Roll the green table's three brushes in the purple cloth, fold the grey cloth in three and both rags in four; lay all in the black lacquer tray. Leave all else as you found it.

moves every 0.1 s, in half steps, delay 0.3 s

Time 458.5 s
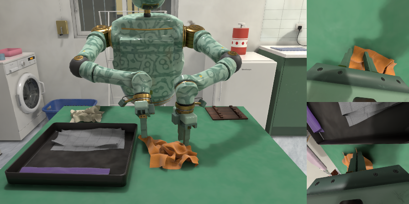C521 R489606442508584446508553584002e418552499 L525615445500600500532500405035e577548494

hold
hold
L498504502500500500497
L499504504500500500492
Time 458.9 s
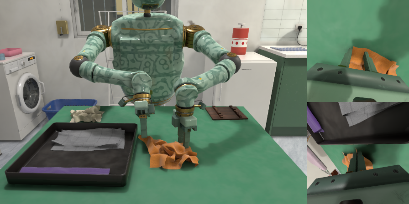C521 R489606442508584446508554584002e418552499 L525617445500600500532500405035e577549494

L499504506
L499504508500500500495
L498504511
L497504509502500500495
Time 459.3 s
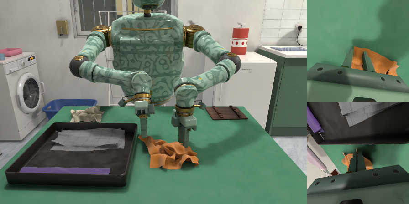C521 R489606442508584446508553584002e418552499 L525617446500600500532500405027e577549494

L498504511
L497504509500500500495
L497504509
hold
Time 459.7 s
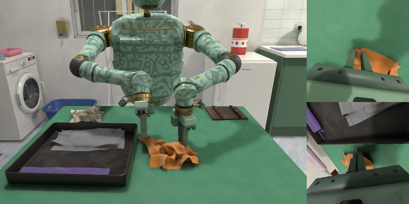C521 R489606442508584446508553584002e418552499 L525617447500600500532500405018e577549495

L499504506
hold
hold
hold
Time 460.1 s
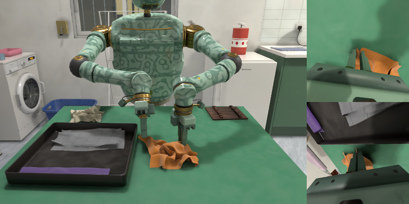C521 R489606442508584446508553584002e418552499 L525617448501600499532499405013e577549495

hold
L499504506502500502496
L497504507502500502493
L497502509
L497502509502500500495
L497502507
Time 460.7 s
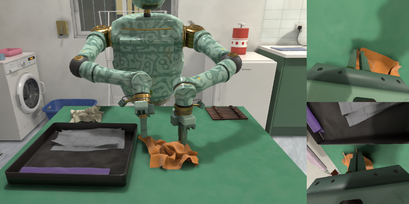C521 R489606442508584446508553584002e418552499 L525617448500600499532499405004e578549495

L497502507
hold
hold
hold
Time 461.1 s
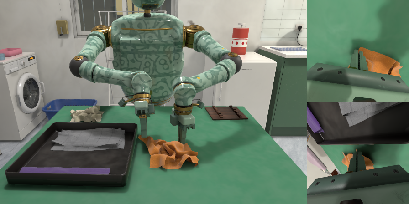C521 R489606442508584446508553584002e418552499 L524617449501600500532499405002e578549495

hold
R501496504500500502500 L501494504498500500500
R501492506 L503486504496502499500
R501490508500500502500 L504476501494504499500
R499488508501500504500 L506472499493506497500
R500486510 L508470499491506497500
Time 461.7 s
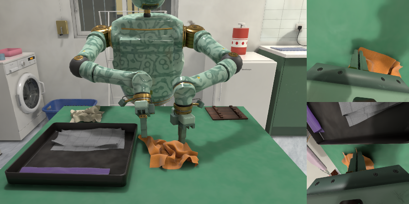C521 R489606442507584446507553584002e418552499 L524616449501600499532498405002e578549495

R502484510501500504500 L506468501491506497500
R502478510501500504500 L506464501491506497500
R500474512501500504500 L509462503489508498500
R500468512503500506500e503472493 L509458505487510496500
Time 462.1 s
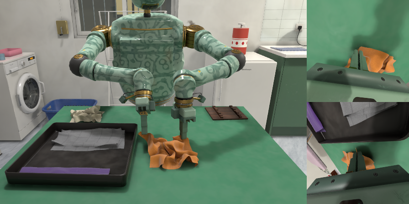C521 R489603444505584447506553584002e418550499 L526610449502600493528492404002e581546496

R500460514503500506500 L509452506487510496500
R503454516503502506500 L509450506485512497500
R500452514503502504500 L507450507485512497500
R500450514503502504500 L508450509485512497500
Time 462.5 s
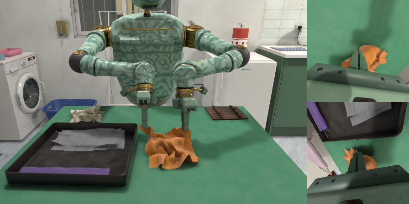C521 R489597446502585447504552585002e419546497 L528601449503599484521483404002e586542497

R500450514503500504500 L508448509486512498500
R502450514503500504500 L508450509487512498500
R500450514502502502500 L508450509489510498500
R500452514 L506452509492508499500
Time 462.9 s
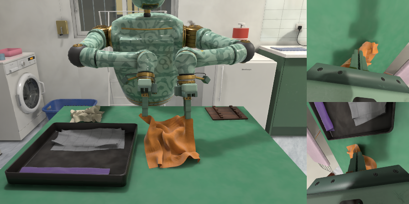C521 R489586450500586449503551586002e419539496 L529590451503596472512471405002e591537499

R500452514 L506452509492506499500
R501450516500502502500 L506450509492506499500
R501448516 L506448509492508499500
R503446516500502500500 L506448509492508499500
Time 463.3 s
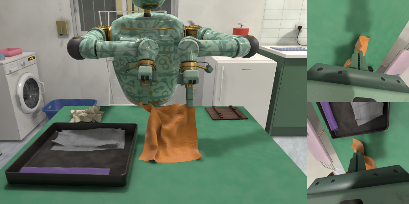C521 R490576453498587450504550586002e420532495 L531579453502593464505464407002e595532502

R503446516 L506448511492506501500
R501446516500502500500 L506450511492504501500
R501448516 L504452510494506499500
R500450514 L504452510494506499500
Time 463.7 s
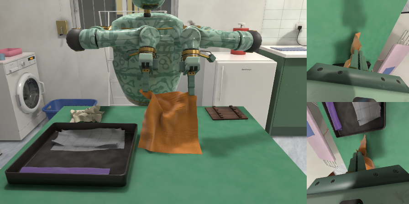C521 R490564456497586450504550586002e420523495 L532568455500591458500458409002e598527504

R502454514502502500500 L504456510494504499500
R502458512 L503462508496504501500
R502464510500502500500 L503466508496504501500
R499470508 L503472506
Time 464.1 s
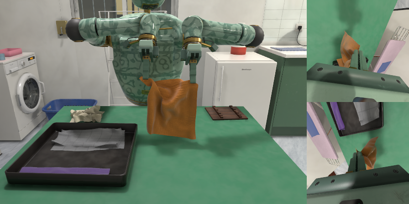C521 R490553459497586450505550586002e420514496 L533558457498588453496453412002e601522506

R499476508 L501478506496502499500
L500488502
R500496502
hold
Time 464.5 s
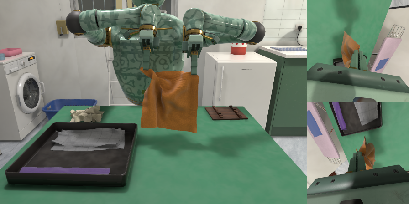C521 R490546461497587450506550586002e421507497 L534551458497587451494451413002e602519508

hold
L498498502
hold
hold
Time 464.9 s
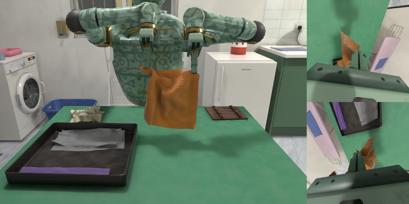C521 R491545462497587450506550586002e421506498 L534550458497586450494450414002e603518508

hold
hold
hold
hold
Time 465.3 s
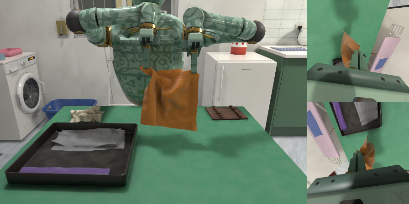C521 R491545462497587450506550586002e421506498 L534550458497586450494450414002e602518508

hold
hold
hold
hold
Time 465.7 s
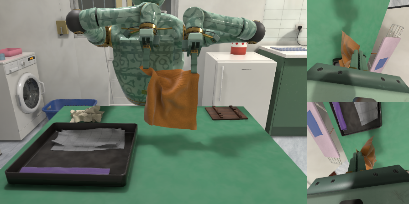C521 R491545462497587450506550586002e421506498 L534550458497586450494450414002e602518508

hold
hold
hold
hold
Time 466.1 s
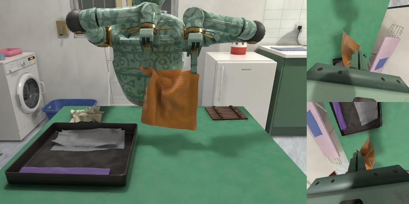C521 R490545462497587450506550586002e421506498 L534550458497586450494450414002e602518508

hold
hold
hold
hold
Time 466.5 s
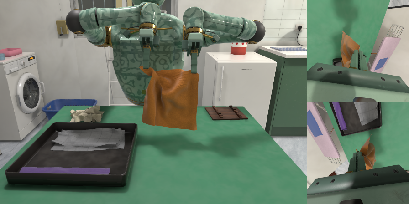C521 R490545462497587450506550586002e421506498 L534550458497586450494450414002e602518508

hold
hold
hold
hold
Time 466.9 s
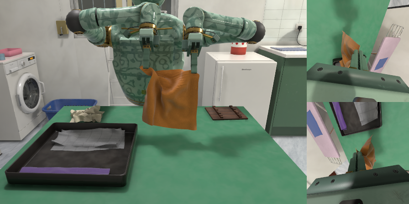C521 R490545462497587450506550586002e421506498 L534550458497586450494450414002e602518508

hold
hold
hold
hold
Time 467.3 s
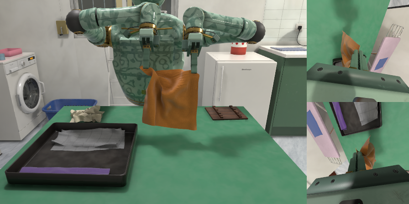C521 R490545462497587450506550586002e421506498 L534550458497586450494450414002e602518508

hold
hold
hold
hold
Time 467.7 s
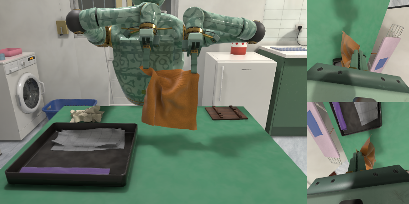C521 R490545462497587450506550586002e421506498 L534550458497586450494450414002e602518508

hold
R500500500501500504500 L504498501
R500500500502500510500 L510498500
R500500502502500512500 L514500500
R500500502502502514500 L514500500
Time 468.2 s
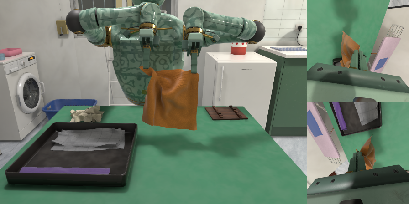C521 R490545462496587450506550586002e421506498 L534550458497586450494450414002e602518508

R498500502503500516500 L514498502
R500500502503500518500 L516498501500500500500
R500502502503500518500 L518498499
R500500500503500516500 L518498499
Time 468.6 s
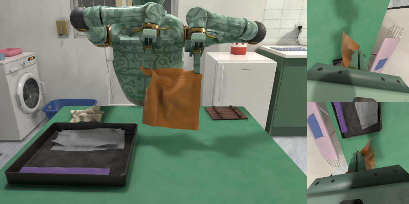C521 R490546462487587452502549587002e425504498 L537550458497586450494450414002e604519510

R498500500503500516500 L516500499
R500500502500500514500 L512500500
R500502502500500512500 L512498500
R498502500502500510500 L510498500
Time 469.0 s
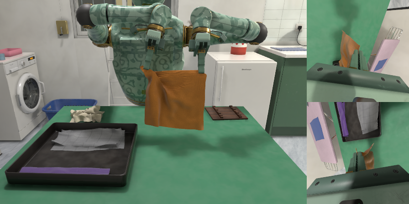C521 R491546462476586454495546589002e431501499 L541550458496587450494450414002e607519512

Re506504499
hold
hold
hold
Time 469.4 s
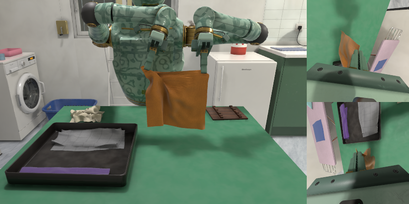C521 R491547462470584455491545589002e436499500 L543550458496587450494450414002e608520514

hold
hold
hold
hold
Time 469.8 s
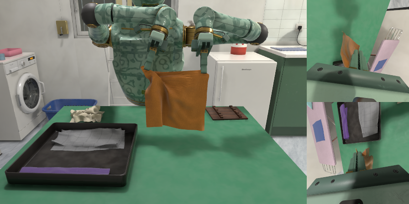C521 R491547462470584455492545589002e436500500 L543550458496587450494450414002e608520514

hold
hold
hold
hold
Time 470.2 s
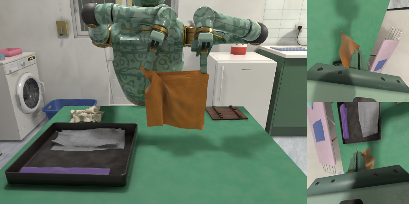C521 R491547462470584455492545589002e436500500 L543550458496587450494450414002e608520514

hold
hold
hold
hold
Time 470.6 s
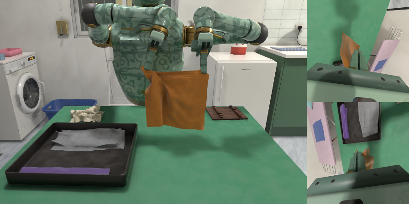C521 R491547462470584455492545589002e436500500 L543550458496587450494450414002e608520514

hold
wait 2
R496500490 L503502491
R497504480498500500500 L501504482
R495506472496500501500 L499506472498500498500
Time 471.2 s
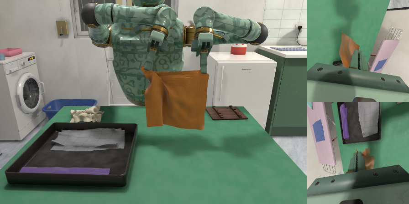C521 R491547462470584455492545589002e436500500 L543550458496587450494450414002e608520514

R494506468 L498504468
R496506466496500501500 L498504466
R496506464494498501500 L497506462496498501500
R497508462 L499508462
